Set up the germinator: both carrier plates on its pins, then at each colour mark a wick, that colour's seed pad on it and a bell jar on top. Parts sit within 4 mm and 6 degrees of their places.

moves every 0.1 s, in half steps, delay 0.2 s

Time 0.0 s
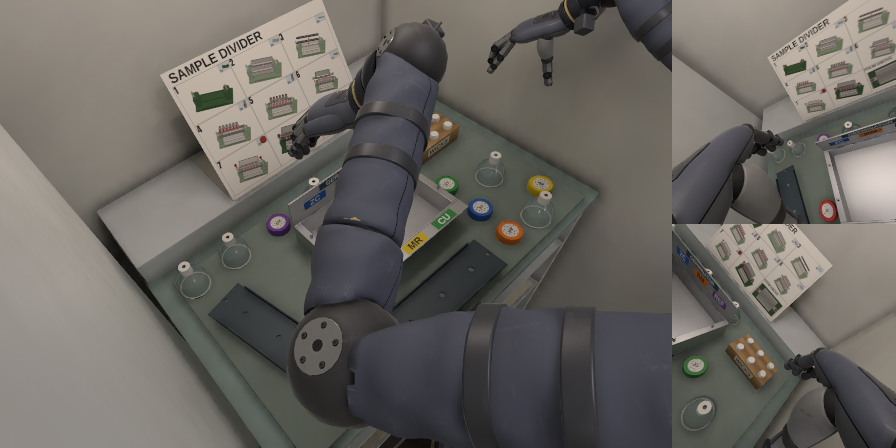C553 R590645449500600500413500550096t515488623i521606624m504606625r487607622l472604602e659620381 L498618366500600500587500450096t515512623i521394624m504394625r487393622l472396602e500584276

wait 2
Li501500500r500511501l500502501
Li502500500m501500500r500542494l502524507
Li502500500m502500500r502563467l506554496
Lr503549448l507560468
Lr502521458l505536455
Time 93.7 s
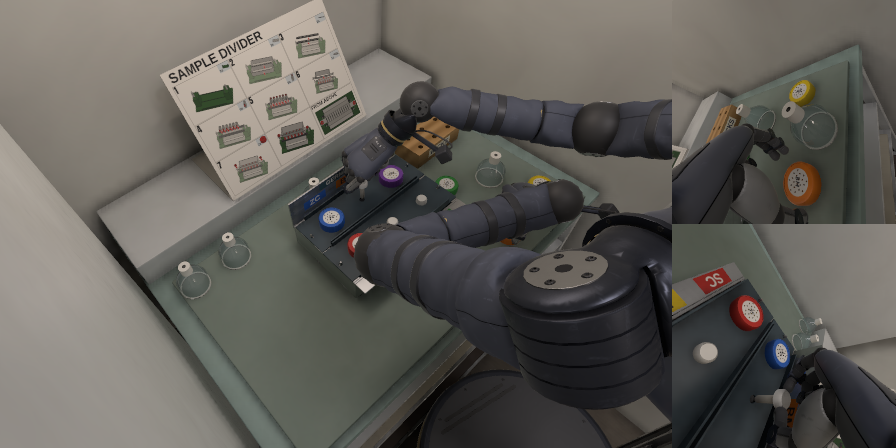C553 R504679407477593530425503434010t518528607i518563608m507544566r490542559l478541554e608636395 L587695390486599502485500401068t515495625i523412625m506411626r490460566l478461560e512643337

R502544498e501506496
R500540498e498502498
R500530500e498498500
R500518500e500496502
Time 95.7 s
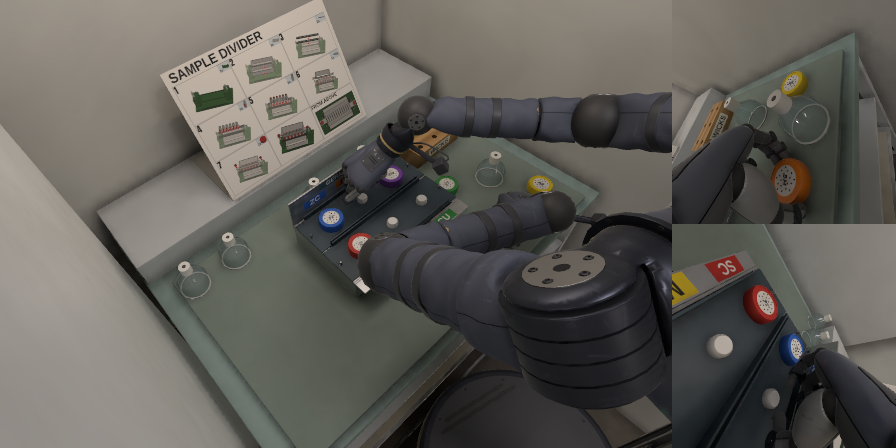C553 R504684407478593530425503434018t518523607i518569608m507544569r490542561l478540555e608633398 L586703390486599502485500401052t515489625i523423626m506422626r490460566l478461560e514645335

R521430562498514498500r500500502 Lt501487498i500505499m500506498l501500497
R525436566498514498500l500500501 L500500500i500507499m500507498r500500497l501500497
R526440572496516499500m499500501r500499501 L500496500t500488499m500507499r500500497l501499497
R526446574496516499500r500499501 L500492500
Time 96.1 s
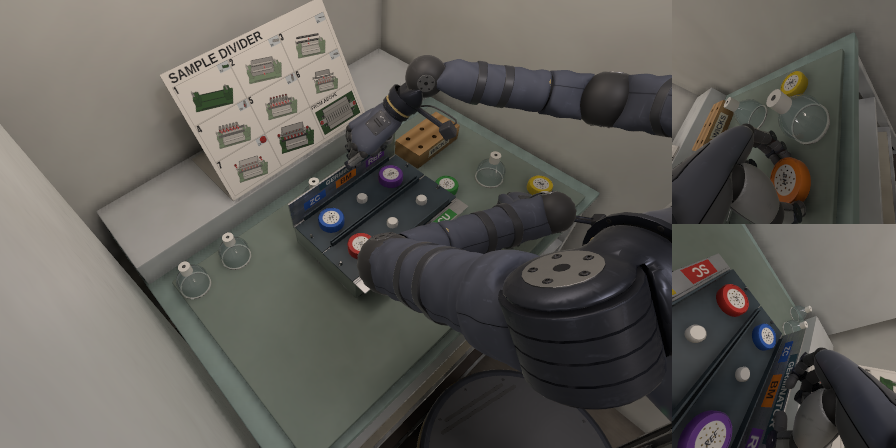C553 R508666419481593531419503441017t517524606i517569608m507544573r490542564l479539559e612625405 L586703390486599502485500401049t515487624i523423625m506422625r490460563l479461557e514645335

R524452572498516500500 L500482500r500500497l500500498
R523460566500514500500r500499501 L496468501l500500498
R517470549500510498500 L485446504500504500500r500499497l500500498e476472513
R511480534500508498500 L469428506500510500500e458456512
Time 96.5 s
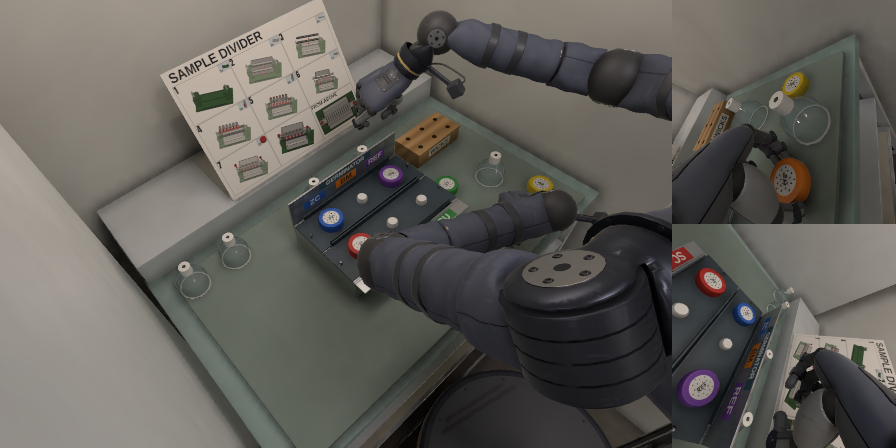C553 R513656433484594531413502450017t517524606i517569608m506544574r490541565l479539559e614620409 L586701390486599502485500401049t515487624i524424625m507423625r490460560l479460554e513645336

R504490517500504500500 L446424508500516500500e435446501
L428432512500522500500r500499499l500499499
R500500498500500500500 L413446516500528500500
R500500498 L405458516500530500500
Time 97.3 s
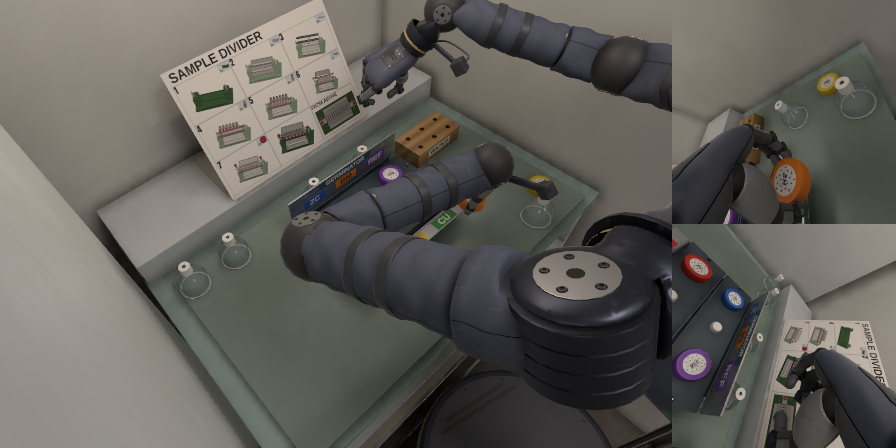C553 R516652441487594531410502456017t517524606i517569608m506544574r490540566l479539559e615617410 L560678395487599506458500409049t515487624i524424625m507423625r490458557l478459551e486623329

L396494519500532500500
L396498519500532500500
L396502519500532500500
L396508517500532500500
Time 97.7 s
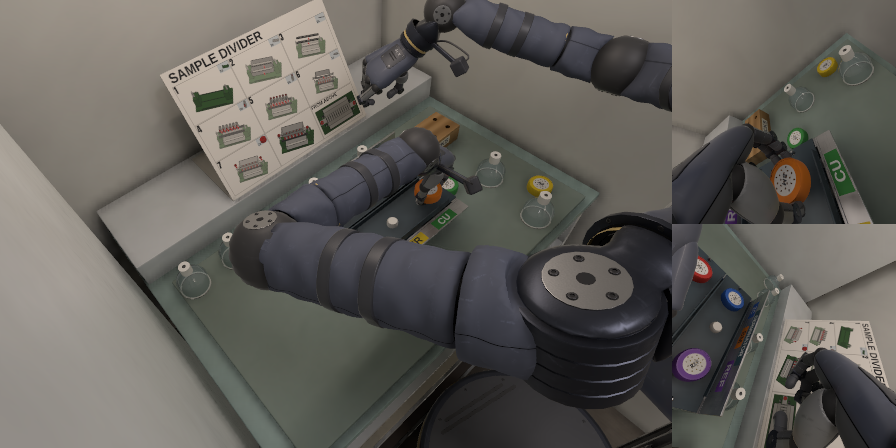C553 R516652441487594531410502456017t517524606i517569608m506544574r490540566l479539559e615616410 L535675400489599509435499424049t515487624i524424625m507423625r490458556l478458551e474607317

L405514516500530498500
L417520514500528498500
L440524509500522500500
L463522507500514502500
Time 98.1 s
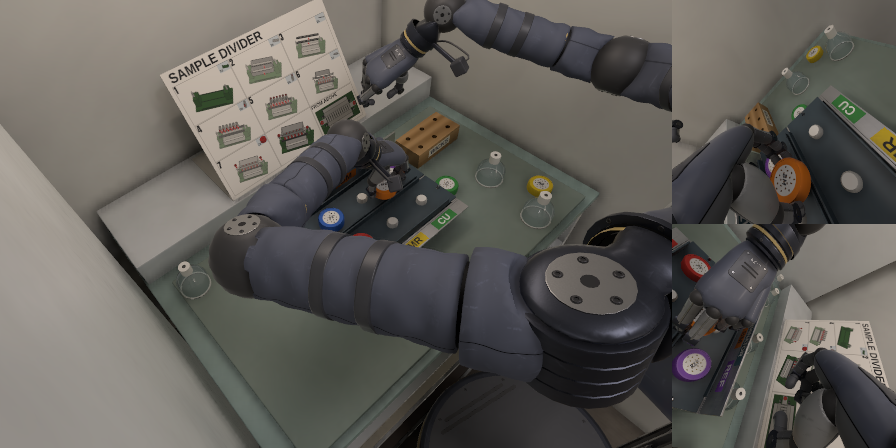C553 R516652441487594531410502455017t517524606i517569608m506544574r490540566l479539559e615616410 L515677404491599511422500438049t515487624i524424625m507423625r490458556l478458551e472606314

L483512504
L498504500
hold
hold
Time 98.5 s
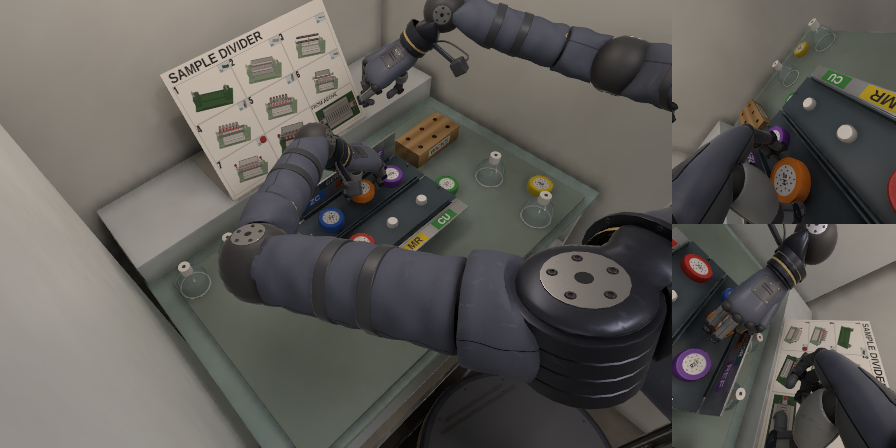C553 R516652441487594531410502455017t517524606i517569608m506544574r490540566l479539559e615616410 L506681405493599511415500447049t515487624i524424625m507423625r490458556l478458551e474611315

L500506500498500500500
L500514500494500497500
L502520500t502487499r500499500
L502520500
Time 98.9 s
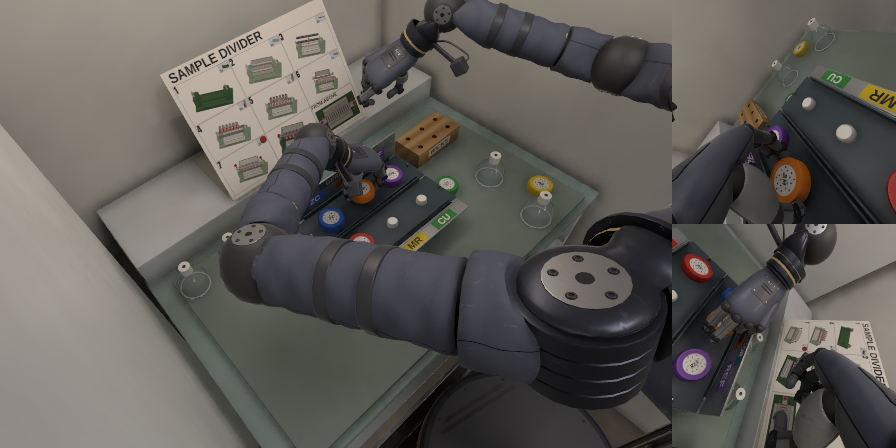C553 R516652441487594531410502456017t517524606i517569608m506544574r490540566l479539559e615616410 L506682405493599511415500447049t515487624i524424625m507423625r490458556l478458551e474611315

L502516500
L500510500
L500506500
L500502500
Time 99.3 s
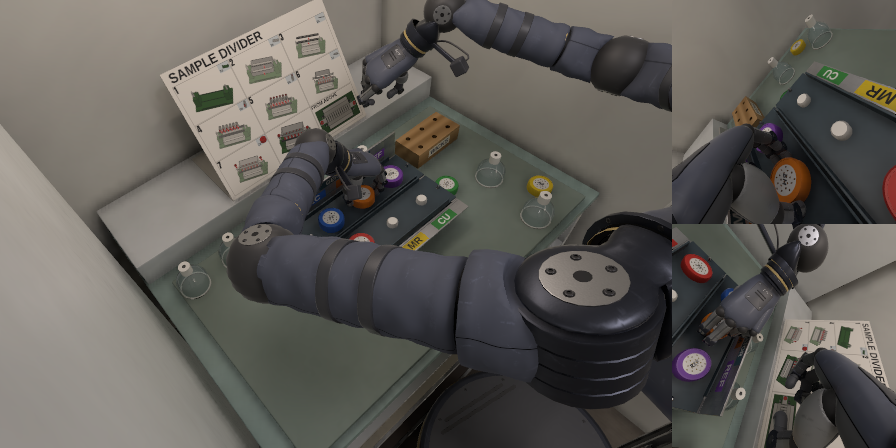C553 R516652441487594531410502455017t517524606i517569608m506544574r490540566l479539559e615616410 L506686405494599509415499447049t516487624i524424625m507423625r490457556l478458551e475613317

hold
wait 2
R511508510500502500500 L500500500t500491499i499504499m500504499
R523520520500504500500 Lt500497500i500501500m500502500
R538534534498508500500 L500498500t500501500i500499500m500499500
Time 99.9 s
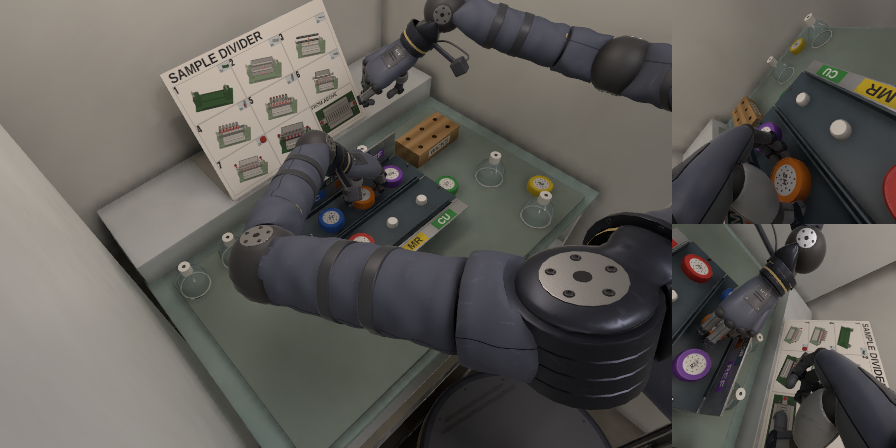C553 R516652441487594531410502455017t517524606i517569608m506544574r490540566l479539559e615616410 L506686405494599509415500447049t516487624i524424625m507423625r490457556l478458551e475614317

R550544546498512500500e539516508 L500496500t500502500i500498500m500498500
R559550553498514500500 L500482500t500503500i500497500m500497500
R563554556498514500500 L502464502t500504500i500496500m500496500
R561552553498512500500 L501438510500494500500i500494500m500495500r500502503l500501504e490464501
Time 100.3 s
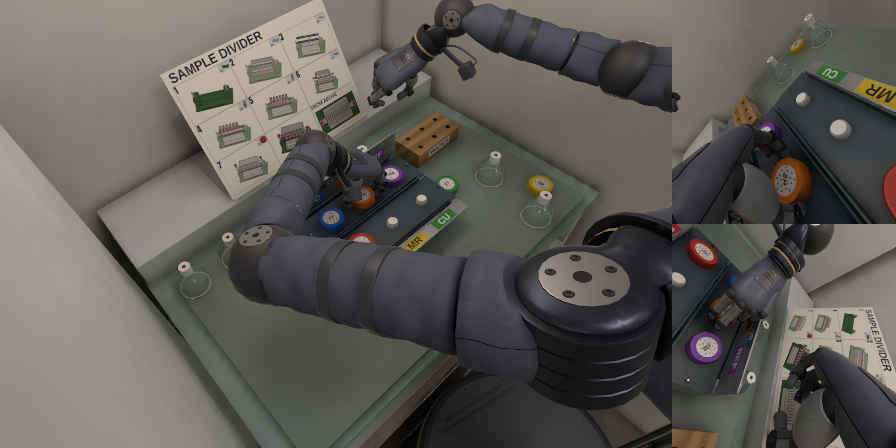C553 R524658448489594531408502461017t517524606i517569608m506544574r490540566l479539559e621619411 L506686405494599509415499447053t516489624i524422625m507421625r490457556l478458551e475613316

R554548548498512500500 L501420520498486500500t500501500r500503504l500501503e491452509
R541536538500510500500 L501420536496476497500t500499500r500502506l501502505
R529524524500506500500 L503436549496468497500l500500503
R514512514 L502454557497464495500l500500503
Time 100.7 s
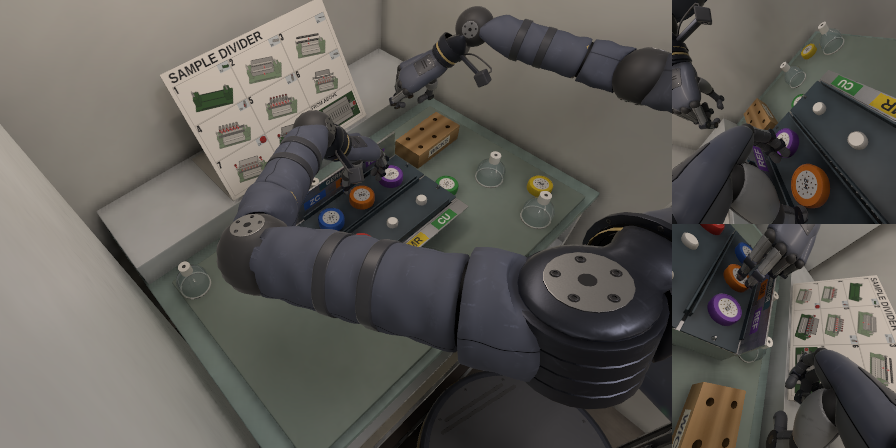C553 R537670459492595531405502470017t517524606i517569608m506544574r490540566l479539559e628624412 L506674407493599509418499443062t515493624i524416625m507416625r490459559l478459553e473607317

L500470559497462495500r500500502
L500484557499462496500r500500502l501500502
L502492557499462496500r500500502
L502502557498464498500r500500502e526484544
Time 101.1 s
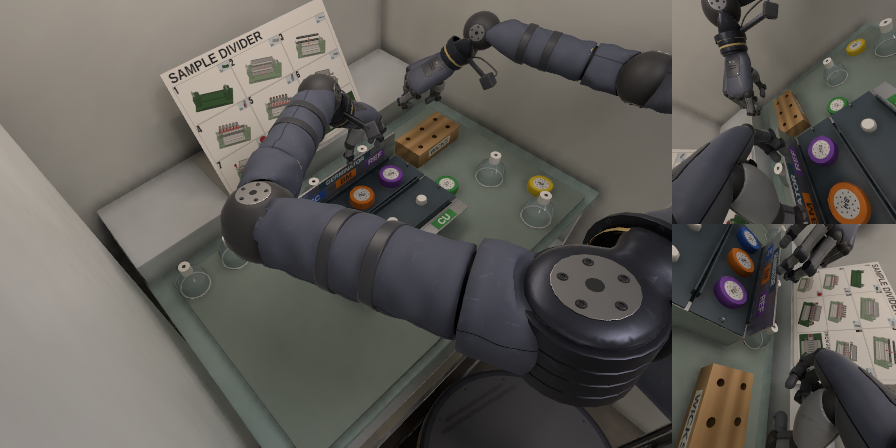C553 R540673463493595531404502472017t517524606i517569608m506544574r490540566l479539559e630625412 L506663419495600504435499424061t515492624i524415625m507415625r490460563l478460557e476601324

L502510559498464498500l500501501
R502500500 L500524557499462496500
L500538555501462496500
L501556549501468496500
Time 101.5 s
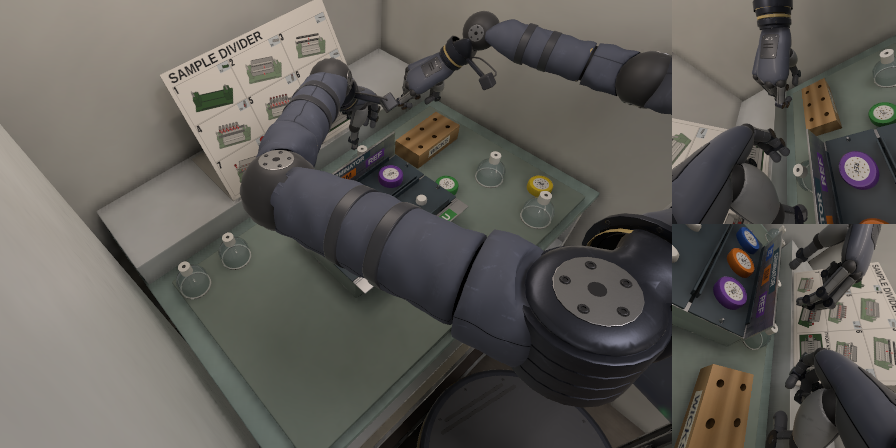C553 R540673463493595531404502472017t517524606i517569608m506544574r490540566l479539559e630625412 L507663431497600501459499409061t515492624i524415625m507415625r490460566l478460559e482598334

L500570538500474498500
L501566522500484500500
L501550510
L500526502502498500500
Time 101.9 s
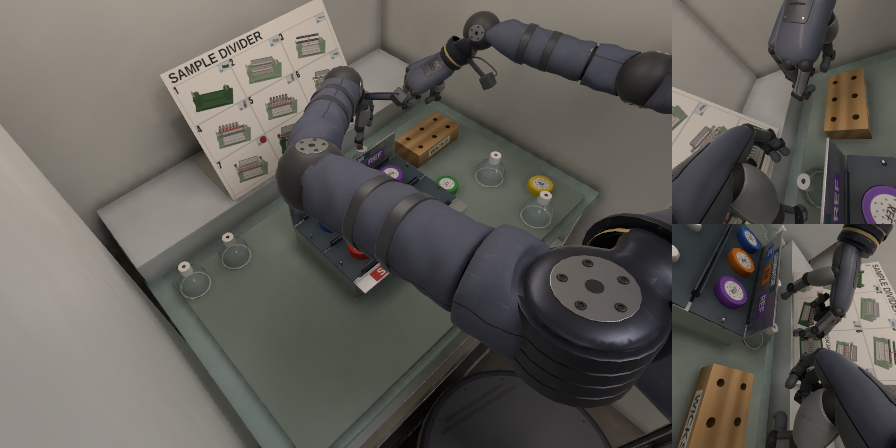C553 R540673463493595531404502472017t517524606i517569608m506544574r490540566l479539559e630625412 L507674442500600500482500402061t515492624i524415625m507415625r490460566l478461559e490604343

hold
hold
L500500498
hold
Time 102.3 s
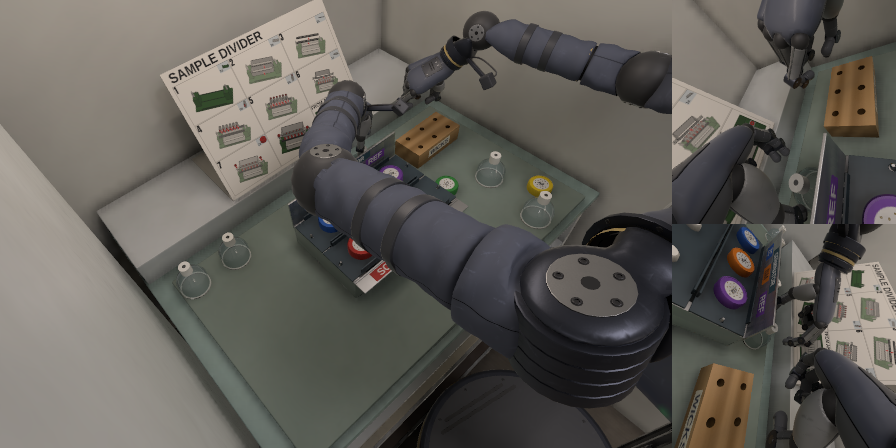C553 R540673463493595531404502472017t517524606i517569608m506544574r490540566l479539559e630625412 L507681443500600500486500401061t515492624i524415625m507415625r490460566l478461559e493608344

Rt501498504i500504506m500500504
Rt501489513i500515515m499503521
Rt501477517i503527516m499525542
Rt499471512i505528509m500549543
Rt500475503i505515502m501556526 L500500500
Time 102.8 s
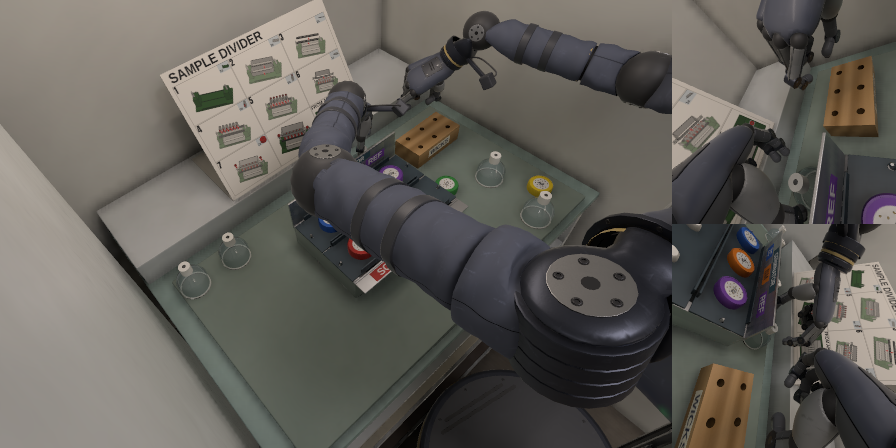C553 R540673463493595531404502472024t518521612i517576616m505543582r490540566l479539559e630625412 L507681443500600500485500401061t515492624i524415625m507415625r490460566l478461559e493608344

Rt498487499i504508499
Rt498495498m501517500
hold
Rt499499500
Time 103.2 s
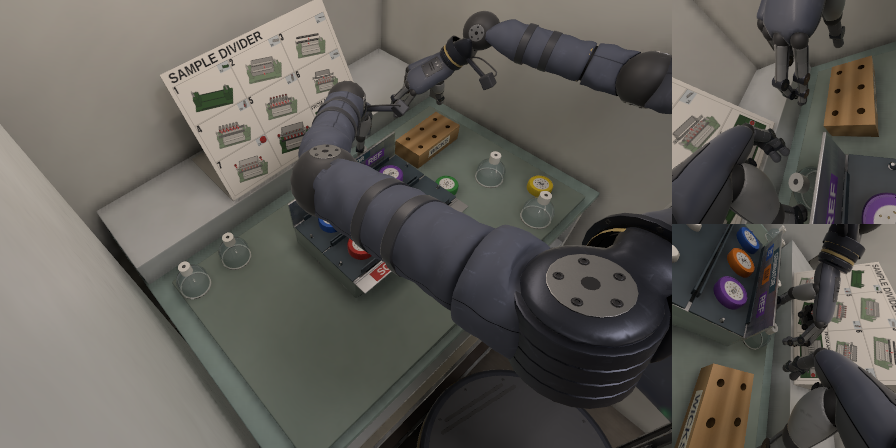C553 R540673463493595531404502472096t517489624i522601626m506601626r490540566l479539559e630625412 L507681443500600500485500401061t515492624i524415625m507415625r490460566l478461559e493608344

Rm500501500
hold
hold
Re492516489
Re483530479
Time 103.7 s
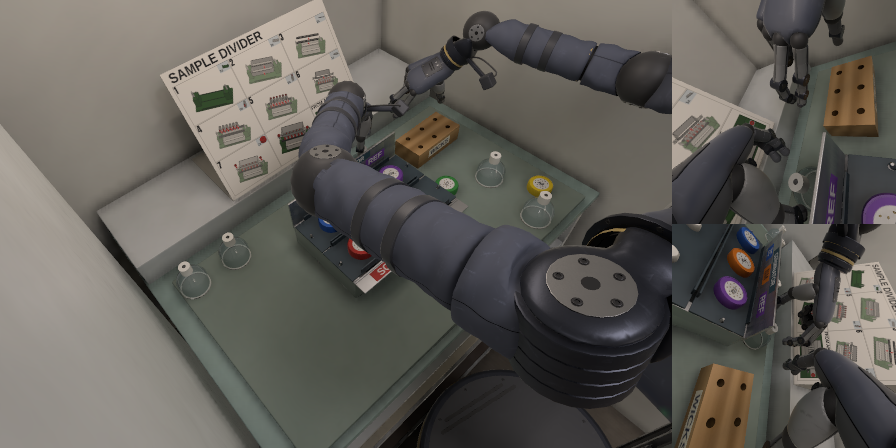C553 R540673463493595531404502472096t515488623i523604625m506606625r490540566l479539559e630625412 L507681443500600500485500401061t515492624i524415625m507415625r490460566l478461559e493608344

Re479532477
Re479528477
Re477526476
Re475524476
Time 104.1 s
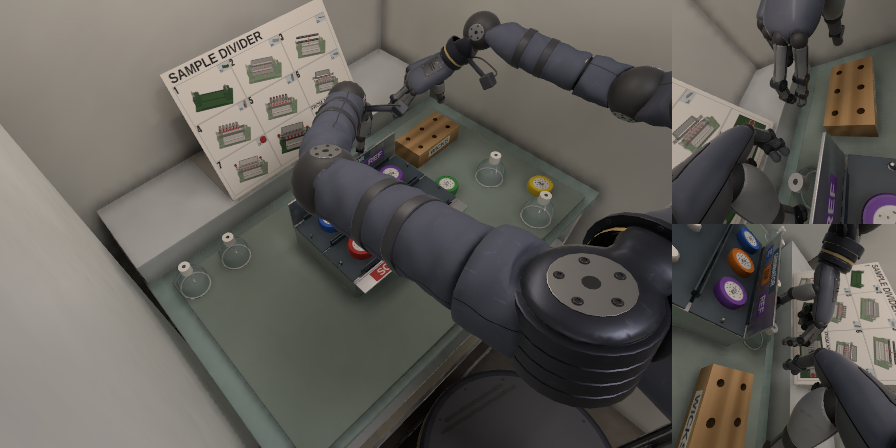C553 R540673463493595531404502472096t515488623i523604625m506606625r490540566l479539559e626631407 L507681443500600500485500401061t515492624i524415625m507415625r490460566l478461559e493608344

Re473522476
Re471518476
Re469516475
hold
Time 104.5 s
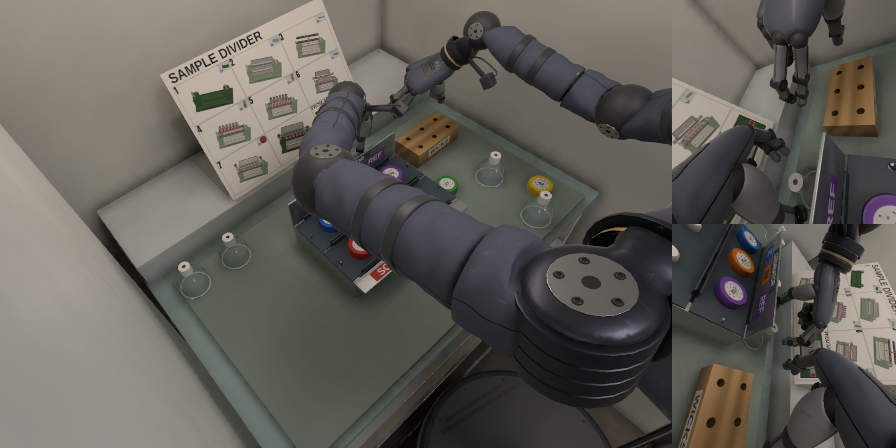C553 R541673463493595531404501472096t515488623i523604625m506606625r490540566l479539559e622635403 L507681443500600500485500401061t515492624i524415625m507415625r490460566l478461559e493608344

hold
hold
hold
hold
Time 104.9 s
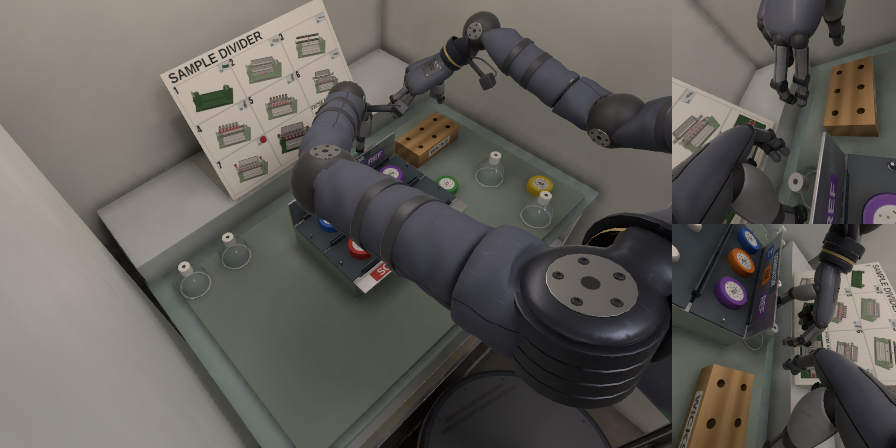C553 R540673463493595531404502472096t515488623i523604625m506606625r490540566l479539559e618637400 L507681443500600500485500401061t515492624i524415625m507415625r490460566l478461559e493608344

hold
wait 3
R511498483500502500500t500510502i500494501m500494500 L500502500t500495500i500505500m500505500
R525498467500506500500t500516502i500488501m500488500
R544500446498510500500t500515501m500488500e569550482 L502502500t499495500i500505500m500505500
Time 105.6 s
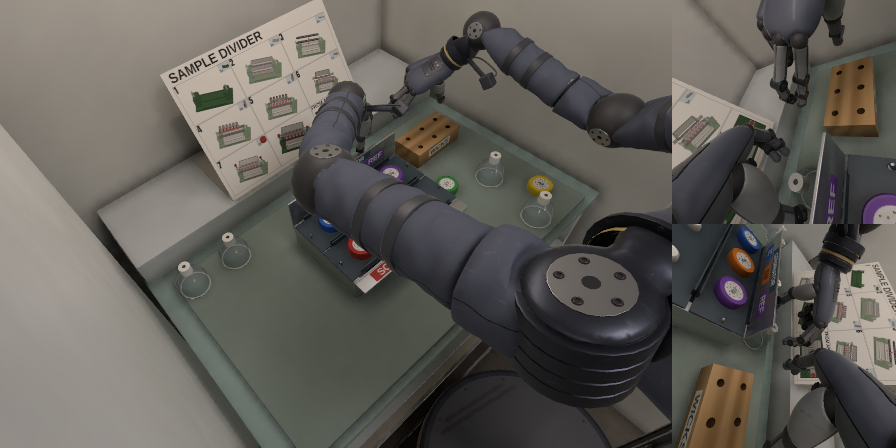C553 R541673463493595531404502473096t515488623i523604625m506606625r490540566l479539559e618637400 L507681443500600500485500401061t515491624i524415625m507415625r490460566l478461559e493608344

R559500430498514502500i501495499m500489500e594552481 L502502500t499496500i500505500m500505500
R570502421496514499500t500501499i501500499m500495500 Lt500496500i500505500m500505500
R578504420496516499500t500501500i500498500m500496500 L502502500t500496500i500505500m500505500
R585506428496516499500 L500502500t500496500i500505500m500505500
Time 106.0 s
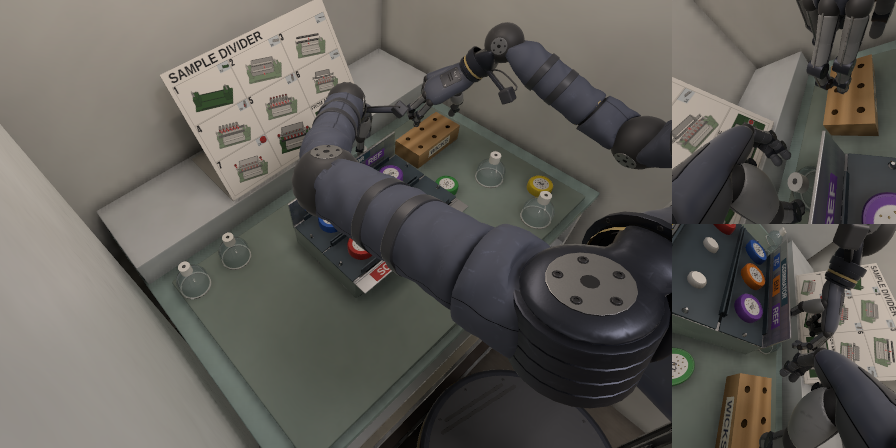C553 R553673448496595530402501482071t515505625i524592626m506590625r490540566l479539559e636650394 L507682443500600500485500401046t515485625i524423625m507424625r490460566l478461559e494609344

R589508432496516499500t500501500i500497500 Lt500496500i500504500m500505500
R593510441496518499500t500504500i500501500m500499500 L500502500t500496500i500504500m500505500
R600516450496518499500t500500499i500500499 L500506500t500495500i500504500m500505500
R603520458496516501500t500502500m500498500e590518436 L500512500t500495500i500504500m500506500
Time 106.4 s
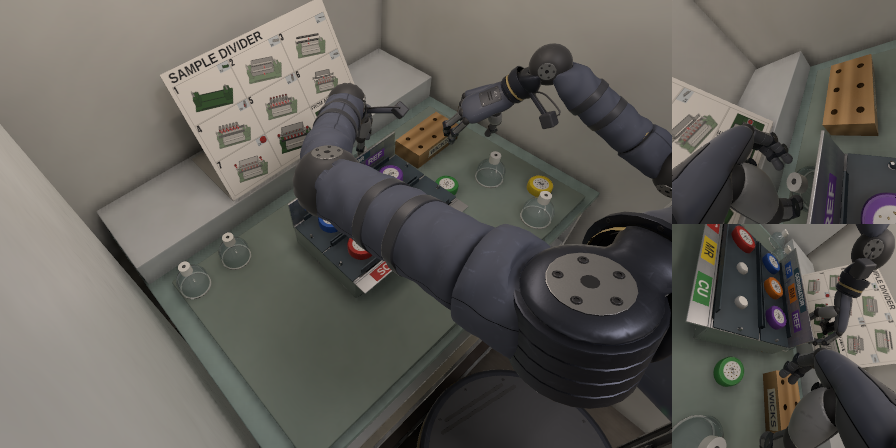C553 R569674434499596529400501492068t515506625i524589626m506589625r490540566l479539559e651657386 L507682443500600500485500401036t515480625i524428625m507429625r490460566l478461559e494609344

R602524464498516502500t500498500i500498500m501500500 L500520500t500495500i500504500m500506500
R601534470498516500500i500499500m500501500 L500526498t500495500i500504500m500506500
R600542478498516498500m500501500 L500526498t500495500i500504500m500506500
R500500500500500500500 L500500500t500495500i500504500m500506500
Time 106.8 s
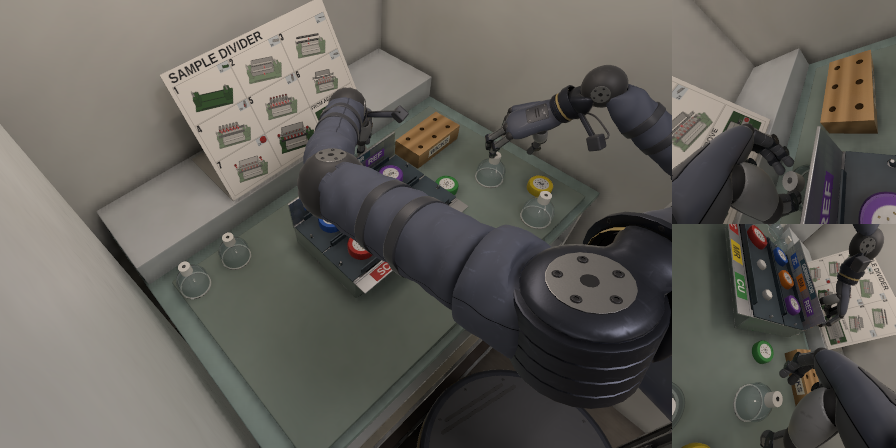C553 R592679425501596528400499505067t515506624i524589625m507588625r490540566l479539559e671661372 L507686443500600500485500401024t515475625i524434625m507436626r490460566l478461559e495611345

Lt500500499i500504500m500500499
Lt500500499i500505500
Li500505500
Lt500499500i500501500
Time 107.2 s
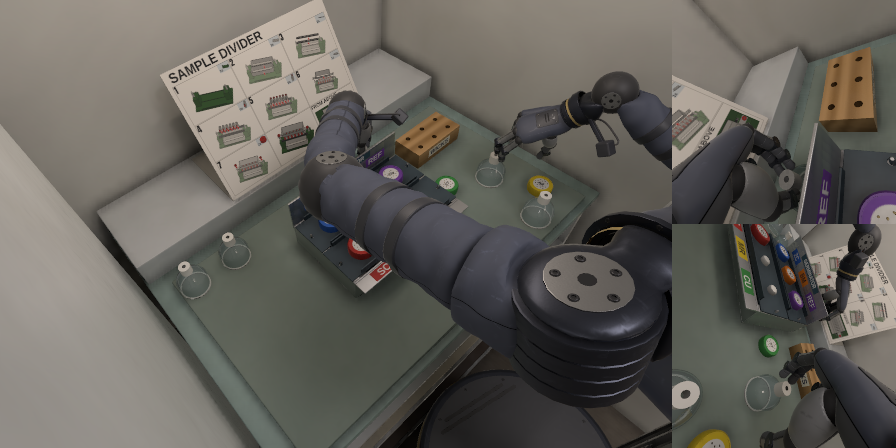C553 R594680425501596527400499507068t515506624i524588625m506588625r490540566l479539559e676661368 L507687443500600500485500401020t515473625i524439625m507438626r490460566l478461559e495612345

Lt500493499i499501499m499503499r500500499l501500499
Re487510490 Lt501488498i499503499m499505499r500500497l501499498
Re465522475 Lt501486497i499505498m500506498l501500497
Re451530465 Lt501490497m500505498r500500497l501500497
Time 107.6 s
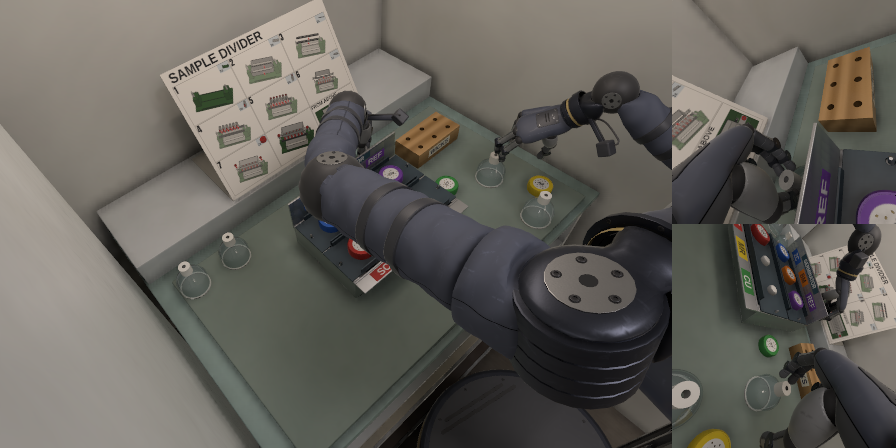C553 R594680425501596527400499506068t515506624i524588625m506588625r490540566l479539559e676661368 L507687443500600500485500401018t515473624i524440625m506439625r490460565l479461559e495612345

Re443528463 Lt500491498r500500497
Re440526465 Lr500500497l500500498
Re446520470 Lr500500497l500500498
hold
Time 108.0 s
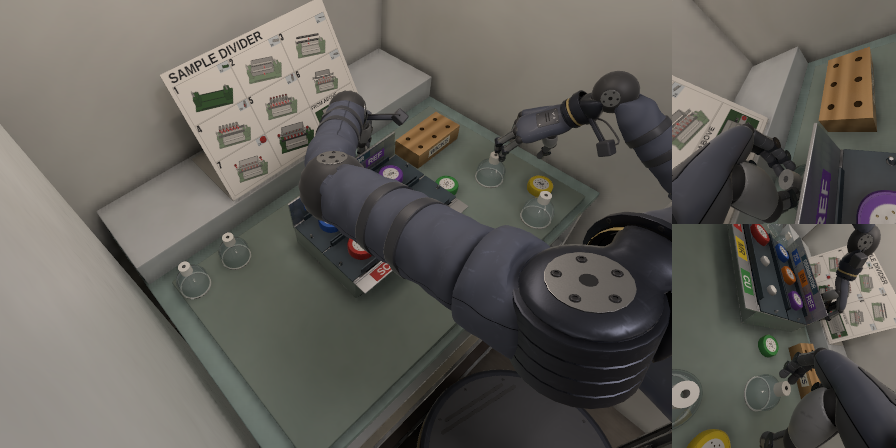C553 R594680425501596527400499506068t515506624i524588625m506588625r490540566l479539559e666667362 L507687443500600500485500401017t515472624i524440625m506439625r490460561l479461555e495612345

Li499504499r500499497l500499498
hold
hold
L500482500r500499499l500499499
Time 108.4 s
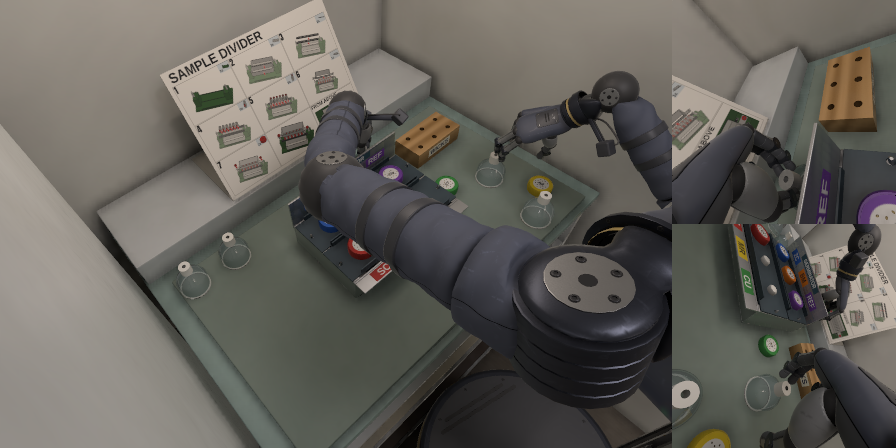C553 R594680425501596527400499506068t515506624i524588625m506588625r490540566l479539559e659669358 L507687443500600500485500401017t515472624i524440625m506439625r490460558l478460553e495612345

L500460500
L500432500
L502412498r500499499l500499499
L500398498e475438488
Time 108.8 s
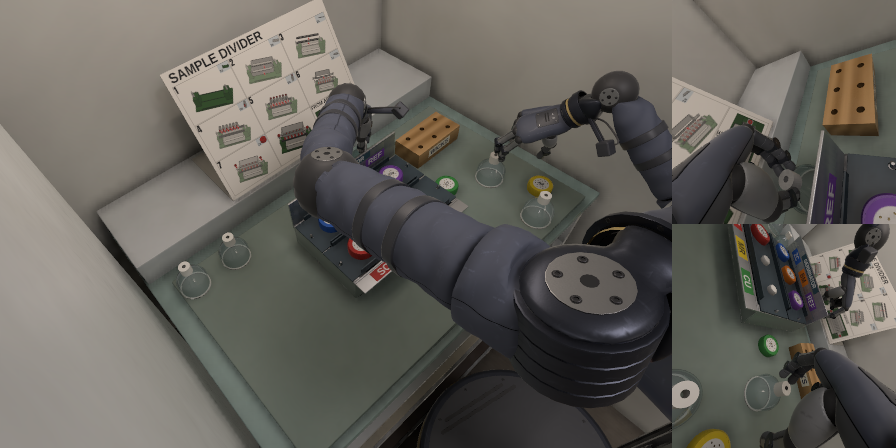C553 R594680425501596527400499506068t515506624i524588625m506588625r490540566l479539559e660669358 L507681443500600500486500401017t515472624i524440625m506439625r490459557l478459552e494609344

L503394496e479436491
L508396485498496500500e476438482
L516402470498492500500e470438471
L520422448500488500500e465440461
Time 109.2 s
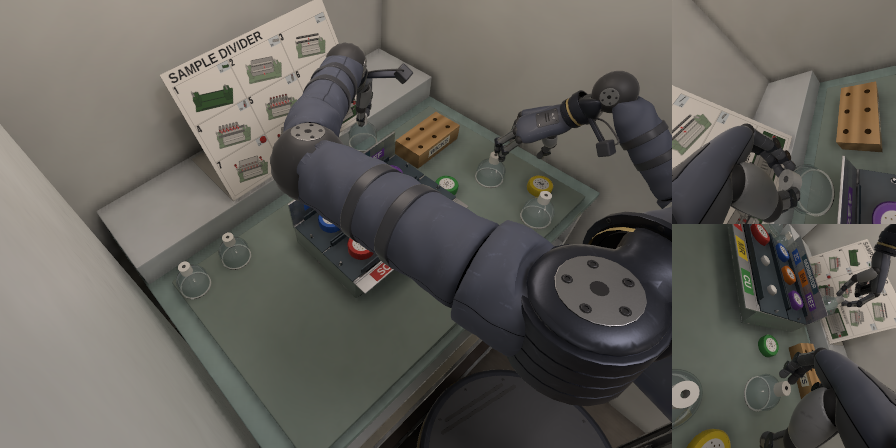C553 R594680425501596527400499506068t515506624i524588625m506588625r490540566l479539559e660669358 L507659443500600500486500401017t515472624i524440625m506439625r490458556l478458551e489597342

L522446430500482498500t501488497i499506498m500505498r499499500e463446450
L514478415498478498500t501487496m500506498
L503502408498476500500t501486496
L489530407498476500500
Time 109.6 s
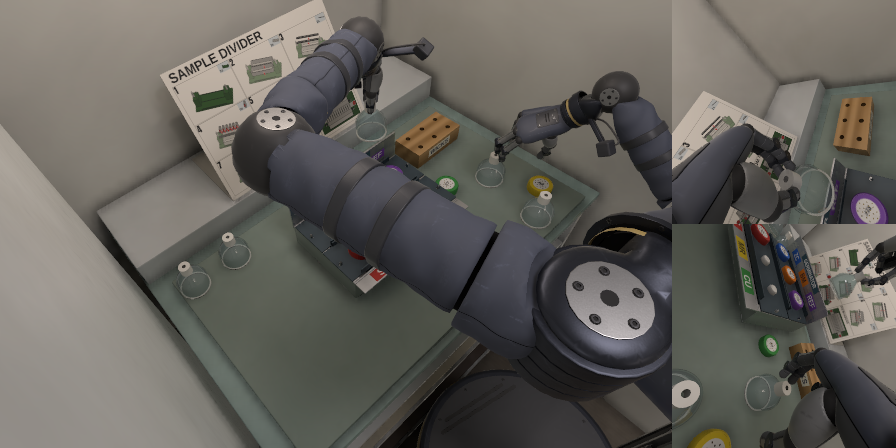C553 R594680425501596527400499506068t515506624i524588625m506588625r490540566l479539559e660669358 L512644430500600501497501400017t515472624i524440625m506439625r490457556l478458551e481584334

L478552414498476498500i499507498m499507497
L472568429498480498500
L473572448498486500500t500489497i499506498m500506498
L482564469t500491497i499505498m500505498
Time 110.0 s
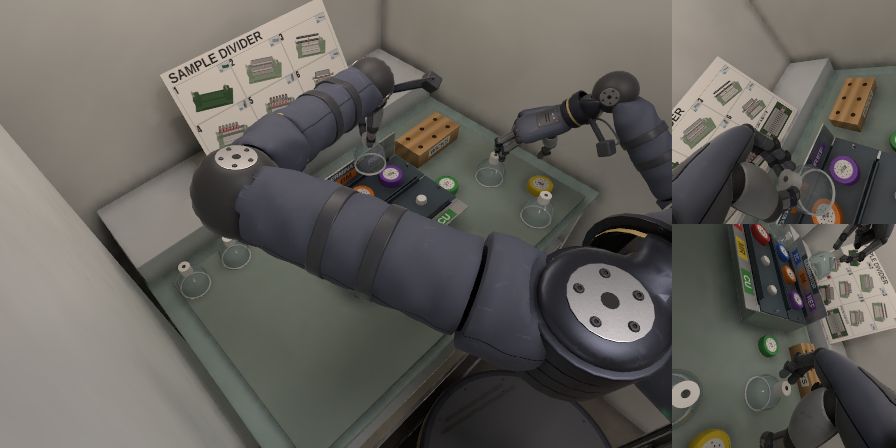C553 R594680425501596527400499506068t515506624i524588625m506588625r490540566l479539559e659669358 L509652411500600501515500401016t515471624i524440625m506439625r489457556l478458551e473584320

L492546487500496500500e499518496
L499524496500498500500t500491498i499504499
Lm500504498
hold
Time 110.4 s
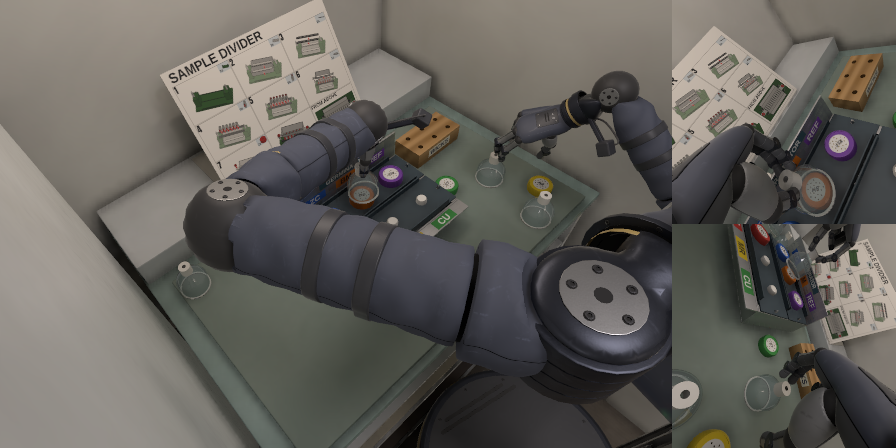C553 R594680425501596527400499506068t515506624i524588625m506588625r490540566l479539559e659669358 L505664405500600500520500402017t515472624i524440625m506439625r489457556l478458551e470591314

hold
L502506502505500507500
L503514505511500510500
L504522503509500507500
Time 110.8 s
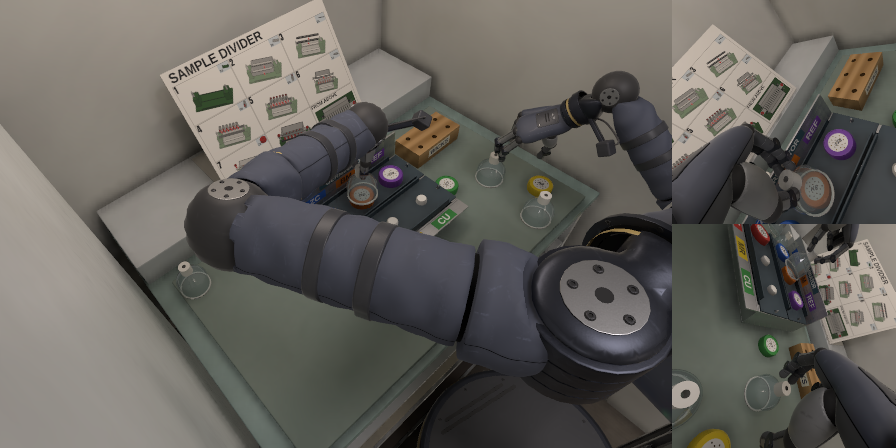C553 R594680425501596527400499506068t515506624i524588625m506588625r490540566l479539559e659669358 L505664405498600501520502402017t515472624i524440625m506439625r489457556l478458551e471591315

L500526500504500503500
L500526498
L500518500
L500508500
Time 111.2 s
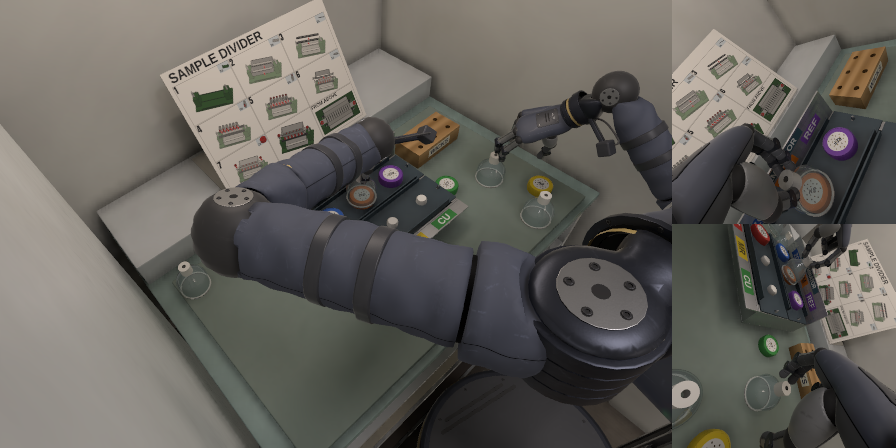C553 R594680425501596527400499506068t515506624i524588625m506588625r490540566l479539559e659669358 L505669406495600505520506402017t515472624i524440625m506439625r489457556l478458551e471595315

L500502500
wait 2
L500500500t500495499i500502499m500502499
Lt501500500i500501500m500501500
Lt500502500i500498500m500499500
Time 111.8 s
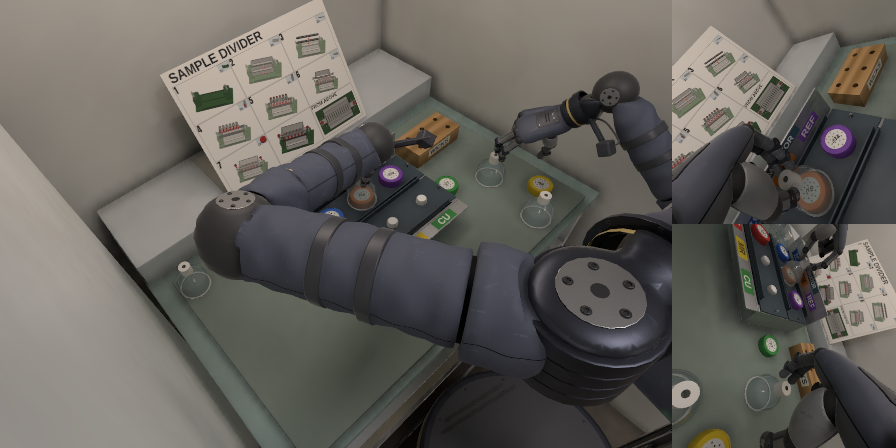C553 R594680425501596527400499506068t515506624i524588625m506588625r490540566l479539559e659669358 L505671406496600505520506402017t515472624i524440625m506439625r489457556l478458551e471596315

L500496500t500503500i500497500m500497500
L500482500t500503500i500496500m500496500
L500468500500498500500t500507500i500490500m500491500r500501502l500501501
L497458493500492500500t500504500i500491500r500502504l501502505e495474491
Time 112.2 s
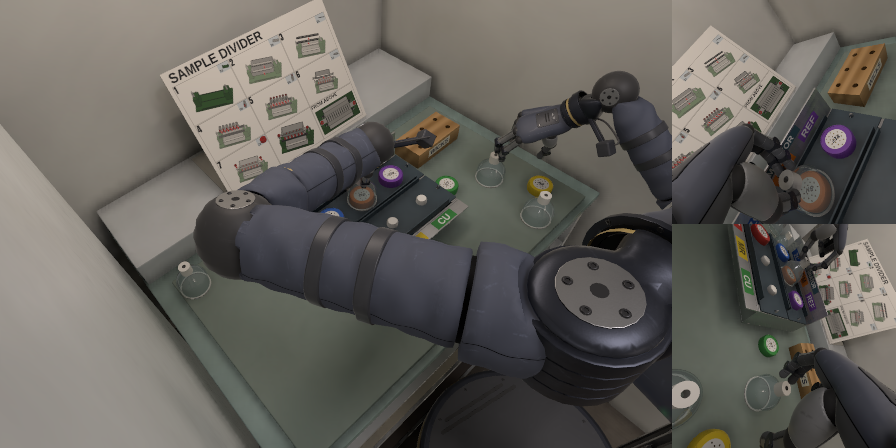C553 R594680425501596527400499506068t515506624i524588625m506588625r490540566l479539559e659669358 L505670406496600505520506402022t515475624i524438625m506437625r489457556l478458551e471595315

L492458487500484500500t500502500m500494500r500501503l500501503e495472491
L485470480498476500500r500501506l501501505e497486492
L480490473498468498500l500500503e496502487
L478500473498464498500r500501505e497504492
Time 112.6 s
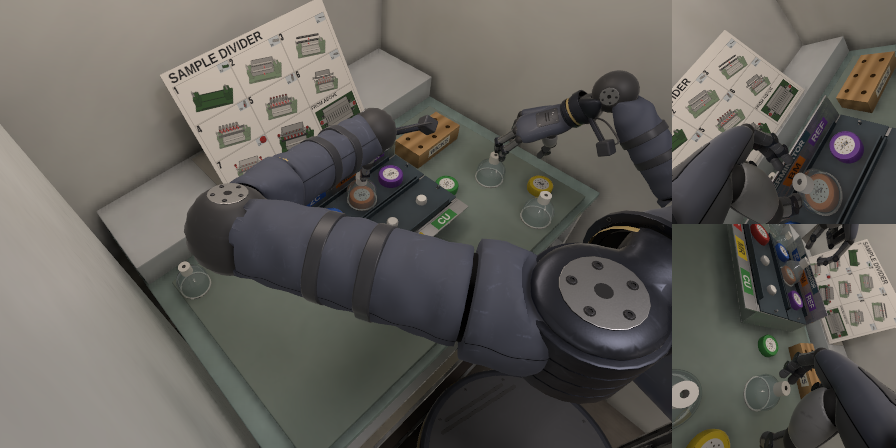C553 R594680425501596527400499507068t515506624i524588625m506588625r490540566l479539559e660669358 L505662405495600505526506404035t515479624i524429625m506429625r490459560l478460554e470591314

L478506471498464498500r500500502l500500502e499508494
Re496502497 L480506471498464498500r500500502e499506496
L480510471498462500500e500506500
L480514471498462500500l501501501
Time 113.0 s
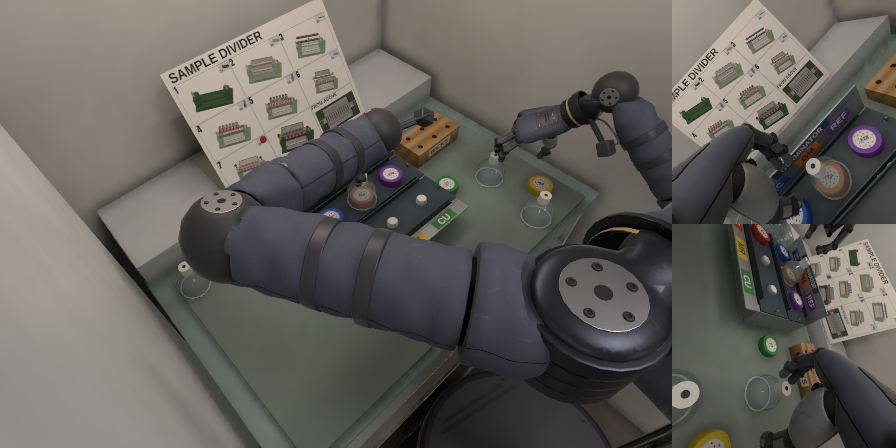C553 R594680425501596527400499507068t515506624i524588625m506588625r490540566l479539559e660669358 L500661399496600503550505413036t515479624i524428625m506428625r490460565l478460558e469592311

L478514471498464498500
L478516471498464498500
L478516471500462498500
L480516471500462498500
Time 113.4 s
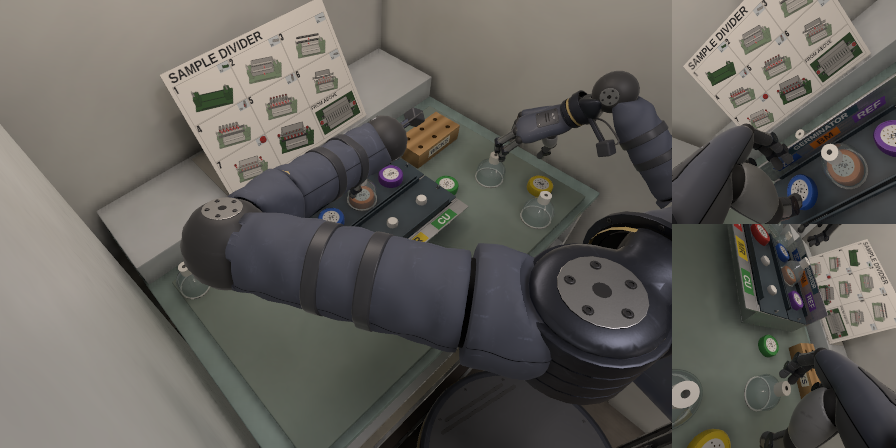C553 R594680425501596527400499506068t515506624i524588625m506588625r490540566l479539559e659669358 L495664391497600501574503433036t515479624i524428625m506428625r490460566l479461559e469595310

L478516471498464498500e500504500
L478518471498464498500
L480518473500464500500
L480518473500466500500
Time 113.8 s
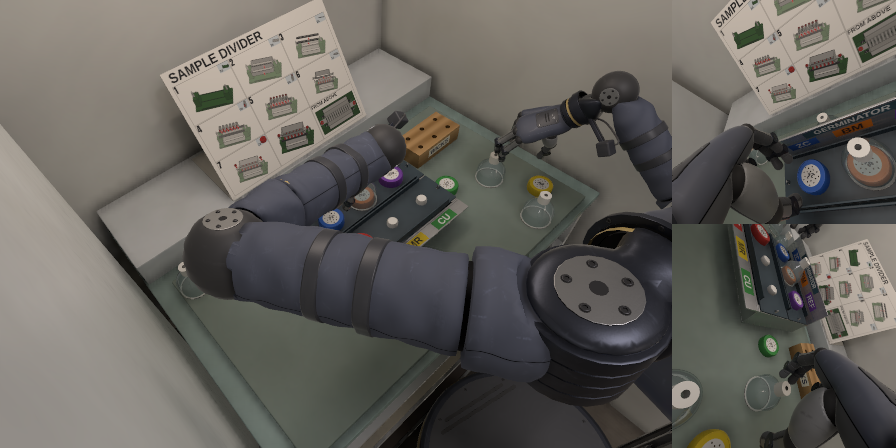C553 R594680425501596527400499506068t515506624i524588625m506588625r490540566l479539559e659669358 L491668386499600500588501453036t515479624i524428625m506428625r490460566l479461559e469597310

L481516475500468498500
L487514478498474498500
L490510486498484500500
L495504493500492500500
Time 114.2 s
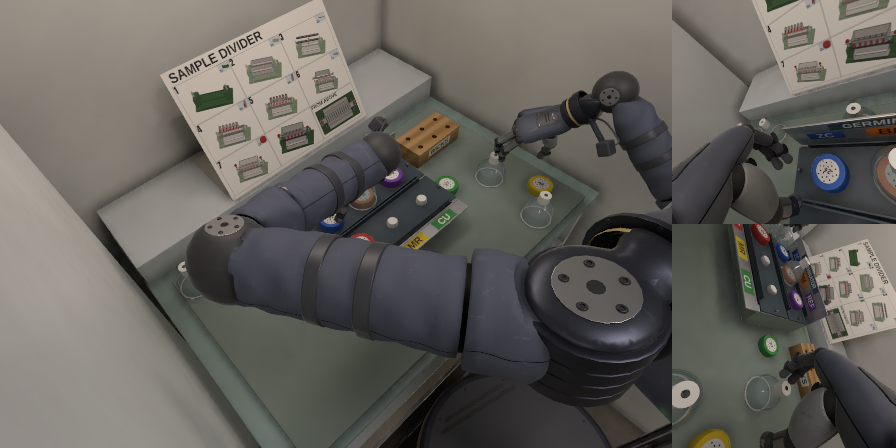C553 R594680425501596527400499506068t515506624i524588625m506588625r490540566l479539559e659669358 L486671380500600500597500478036t515479624i524428625m506428625r490460566l479461559e469599309

hold
hold
hold
Le501510496
